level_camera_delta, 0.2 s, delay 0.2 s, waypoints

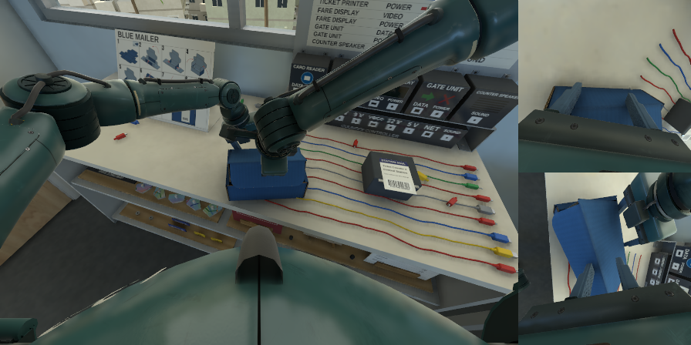R 24 356 348, -2 85 53, -3 -53 85, 40. L -14 448 473, 33 94 8, 94 -33 1, 80. Base. Head 0 50. Camera 1257, 0 77 64, 100 0 0

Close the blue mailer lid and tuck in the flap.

R500500506501500500499 L501501499500501500500 B500499500 E497498
